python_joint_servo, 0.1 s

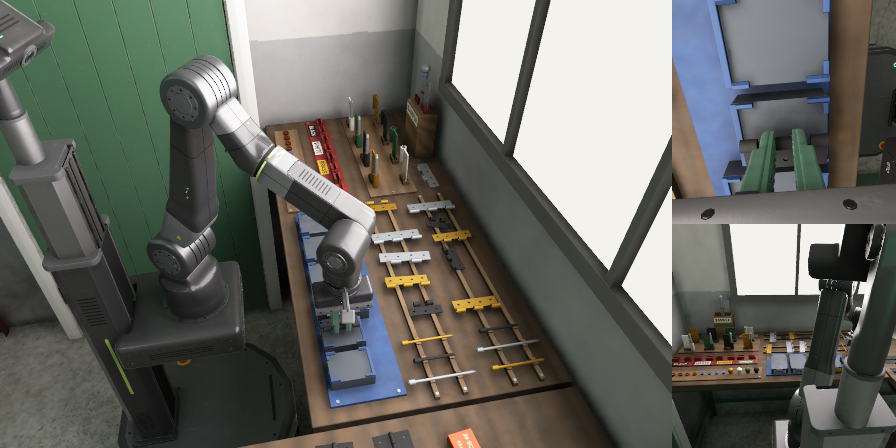R joints 33 25 92 3 65 55, 387 -279 54, 0 7 -100, -100 0 0, 14. Torso joints 359. Base. Camera 269 -935 881, 13 76 -64, 98 -18 -2
arm.servo_j([0.581, 0.444, 1.606, 0.058, 1.130, 0.961])
arm.gripper.move(0.014)
torso.move(0.359)
base.move(0.000, 0.000, 0.000)

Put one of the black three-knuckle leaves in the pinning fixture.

arm.servo_j([0.570, 0.458, 1.605, 0.037, 1.139, 0.983])
arm.gripper.move(0.000)
